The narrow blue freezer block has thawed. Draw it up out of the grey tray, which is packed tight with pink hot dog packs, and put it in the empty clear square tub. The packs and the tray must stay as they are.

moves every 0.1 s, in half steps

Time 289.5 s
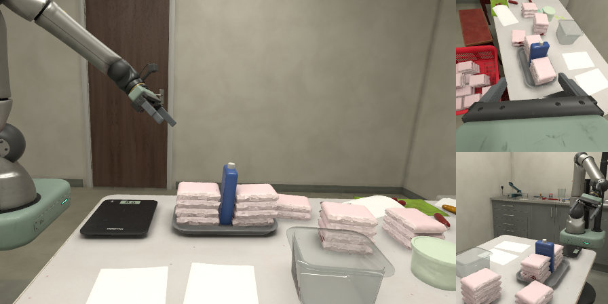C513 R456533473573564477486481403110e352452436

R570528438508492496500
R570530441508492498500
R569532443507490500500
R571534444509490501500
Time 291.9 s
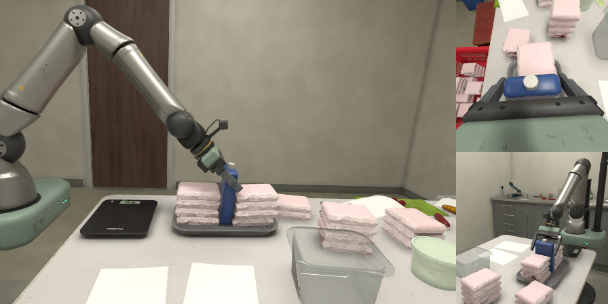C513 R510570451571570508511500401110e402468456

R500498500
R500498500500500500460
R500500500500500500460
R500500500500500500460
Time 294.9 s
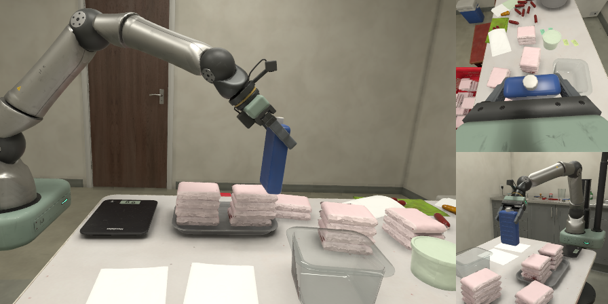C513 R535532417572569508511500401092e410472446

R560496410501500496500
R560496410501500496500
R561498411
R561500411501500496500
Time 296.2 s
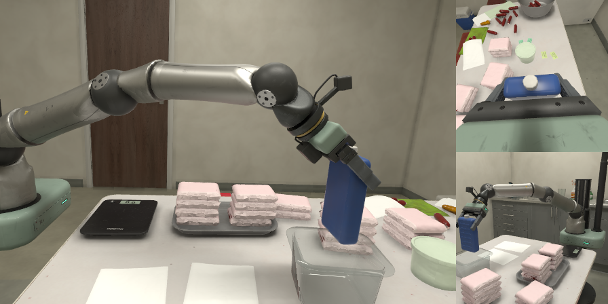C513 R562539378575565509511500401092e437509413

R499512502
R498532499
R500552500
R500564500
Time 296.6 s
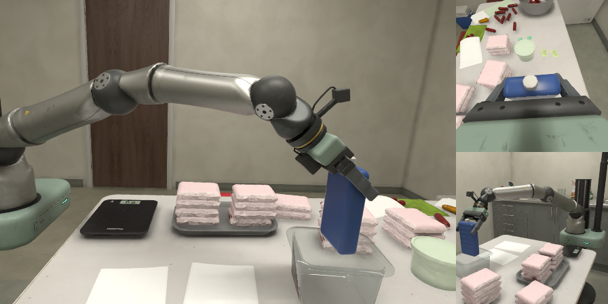C513 R562546378575565509511500401092e437509415

R499576502501500498500
R497582501
R497572501
R499556502
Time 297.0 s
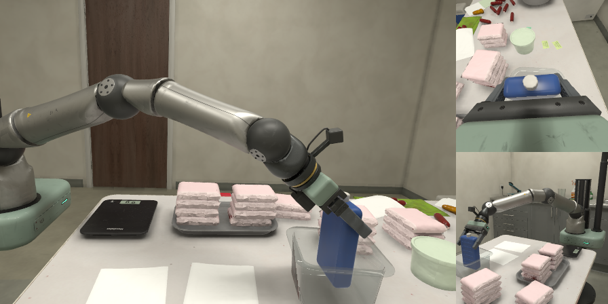C513 R562563378576564509511500401092e439512416

R497540501
R498528499
R500512500
R500502500
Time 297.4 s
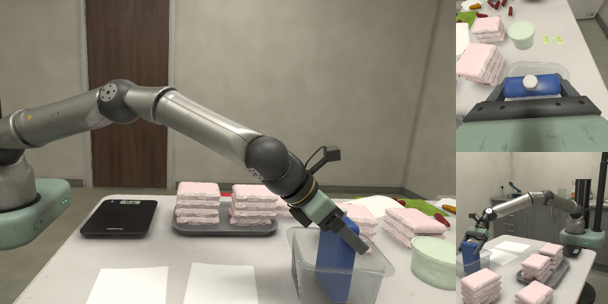C513 R562570378576564509511500401092e440514416

hold
hold
R500498500
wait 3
R500500500500500500518
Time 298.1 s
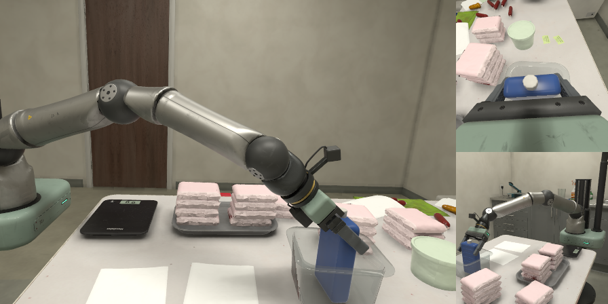C513 R562570378576565509511500401092e440514416

hold
hold
hold
R496498499
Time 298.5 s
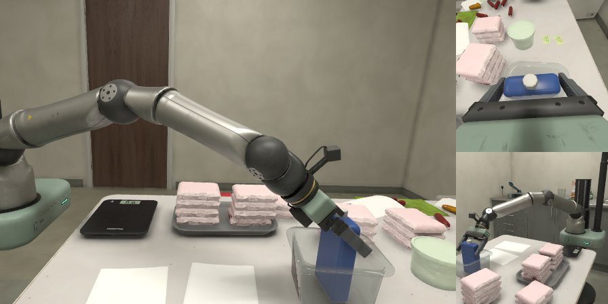C513 R562570378576565509511500401110e440514415

R484488499
R471476497
R457464496
R447452493
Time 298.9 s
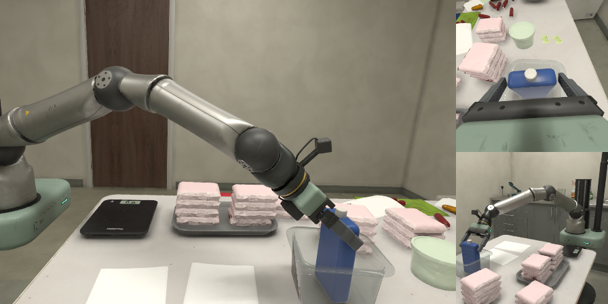C513 R556565377576564509511500401110e436505417

R441436495
R444432494
R451438494
R463450495
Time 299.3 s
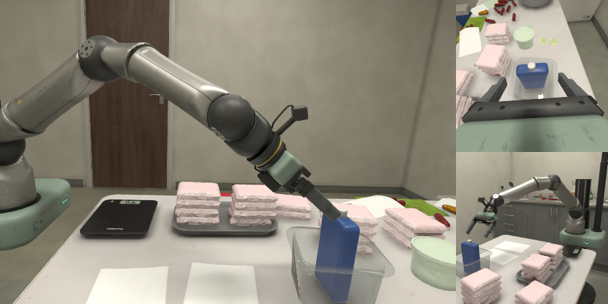C513 R544551376576564509511500401110e427490420

R475462498
R484476499
hold
R498498499
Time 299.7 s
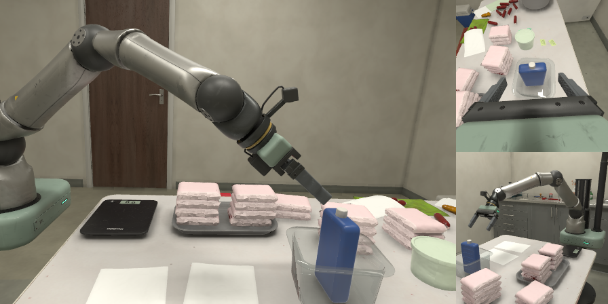C513 R540545376576565509511500401110e424485421

hold
hold
hold
hold
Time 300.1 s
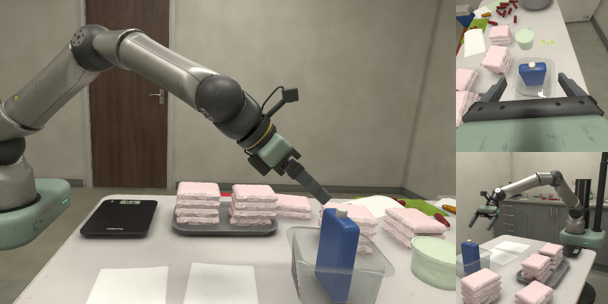C513 R540545376576565509511500401110e424485421

hold
hold
hold
hold
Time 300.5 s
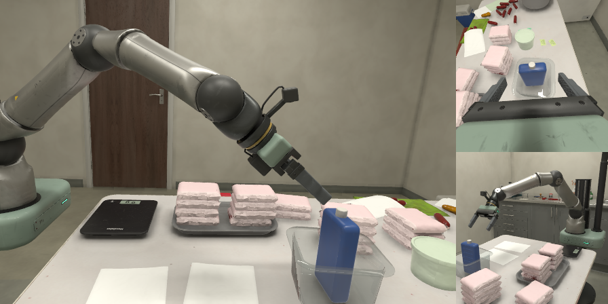C513 R540545376576565509511500401110e424486421

done
